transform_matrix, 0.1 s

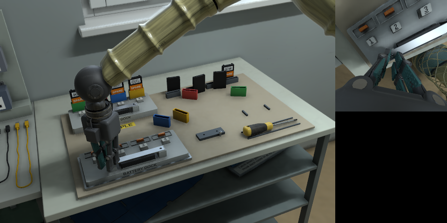R 727 199 78, 0 0 -100, -90 -44 0, 15. Base. Camera 71 503 667, 66 -52 -54, -64 -76 -5
matrix: 0.443 -0.897 -0.001 0.727 -0.897 -0.443 -0.002 0.199 0.001 0.002 -1.000 0.078; gripper: 0.015
base: 0.000 0.000 0.000

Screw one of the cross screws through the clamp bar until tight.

matrix: 0.817 -0.577 -0.001 0.722 -0.577 -0.817 -0.002 0.195 0.001 0.002 -1.000 0.077
